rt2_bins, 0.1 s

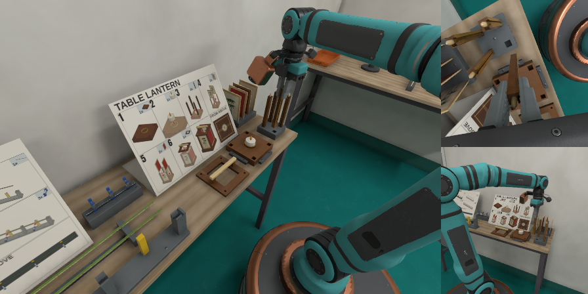R 472 -140 993, 0 0 -100, -100 6 0, 14. Base. Camera 82 524 1372, 54 -53 -66, -66 -75 6

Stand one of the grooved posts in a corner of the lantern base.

0 126 133 129 129 128 96 255 128 128 128
